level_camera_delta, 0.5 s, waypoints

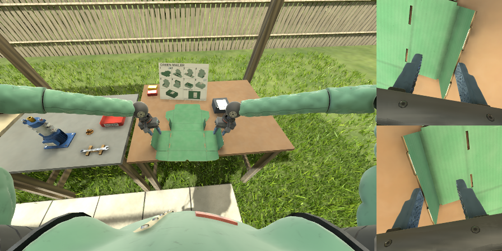R 199 672 498, -21 98 0, -98 -21 0, 50. L -212 672 497, 21 98 0, -98 21 0, 50. Base. Head 0 50. Camera 757, 0 77 64, 100 0 0

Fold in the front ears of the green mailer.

R514509436500500492499 L487509435500500507499 B500500500 E500500
